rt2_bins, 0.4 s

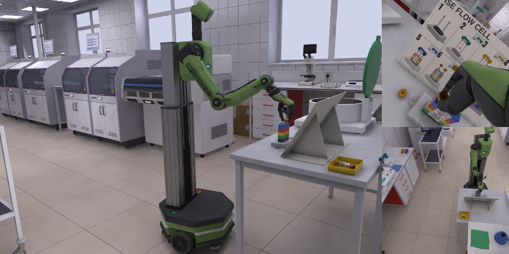R 639 -189 136, 0 0 -100, 99 -10 0, 9, tips 15 30 124, 15 63 125, 7 45 63, -10 42 56. Base. Camera 925 -1802 456, -45 87 -22, 89 46 -4

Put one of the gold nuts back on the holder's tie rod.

0 126 128 125 128 103 126 221 127 115 131 126 142 132 128 128 128 128 128 128 128 128 128
